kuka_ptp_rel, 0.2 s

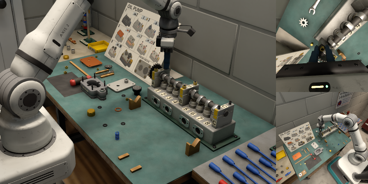R joints -9 38 84 0 57 -127, 663 100 152, 0 0 -100, -69 -72 0, 20. Torso joints 483. Base. Camera -135 -857 709, 50 72 -48, 83 -56 1

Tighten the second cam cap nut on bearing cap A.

PTP_REL {A1 -0.16, A2 0.08, A3 -0.21, A4 -0.29, A5 0.37, A6 -2.62}
GRIP(6.2)
